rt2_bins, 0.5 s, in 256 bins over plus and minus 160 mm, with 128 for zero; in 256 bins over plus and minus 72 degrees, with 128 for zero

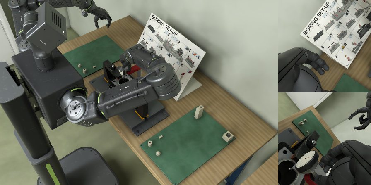R 413 -2 218, 20 2 -98, 6 100 4, 10, tips 13 27 104, 20 51 105, 6 50 105, -8 36 47, -19 35 43. L 469 297 259, 0 0 -100, -94 35 0, 39, tips 13 -13 105, 20 -65 105, 6 -65 106, -8 -34 55, -18 -32 50. Base. Camera -138 -800 1162, 40 51 -76, 79 -61 0

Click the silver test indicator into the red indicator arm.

0 128 128 125 128 127 130 255 128 128 128 128 128 128 128 128 128 128 128 128 128 128 128 128 128 128 128 128 128 129 128 128 128 128 128 128 128 128 128 128 128 128 128 128 128 128 128 128
